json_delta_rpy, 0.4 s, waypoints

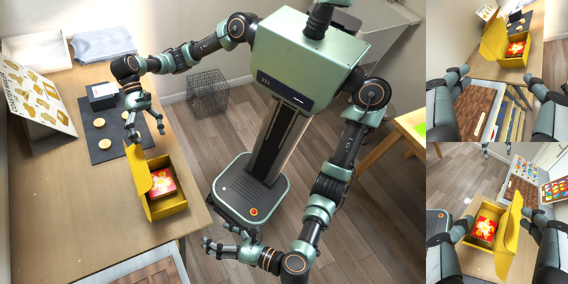R 532 -250 296, 31 73 -60, 93 -11 34, 82, tips 0 -51 146, 12 49 147, -12 49 147. L 616 123 224, 14 -92 -37, -86 8 -50, 93, tips 0 56 145, 12 -54 147, -12 -54 147. Base. Camera 839 215 1028, -48 -32 -82, -64 76 7

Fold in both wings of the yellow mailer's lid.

{"right": {"position": {"x": 5.7, "y": -1.7, "z": -3.2}, "rotation": {"roll": 0.1, "pitch": 0.2, "yaw": 0.0}, "grip": 0.66, "thumb": {"thumb_x": 0.0, "thumb_y": 0.1, "thumb_z": 0.0}, "index": {"index_x": 0.0, "index_y": 0.4, "index_z": 0.0}, "middle": {"middle_x": 0.0, "middle_y": 0.8, "middle_z": 0.0}}, "left": {"position": {"x": 5.4, "y": -1.7, "z": -2.9}, "rotation": {"roll": 0.2, "pitch": -0.1, "yaw": 0.0}, "thumb": {"thumb_x": 0.0, "thumb_y": -0.2, "thumb_z": -0.7}, "index": {"index_x": 0.0, "index_y": -1.3, "index_z": -0.1}, "middle": {"middle_x": 0.0, "middle_y": -0.5, "middle_z": 0.0}}, "base": {"forward": 64.2, "left": -11.0, "turn_left": -9.8}}
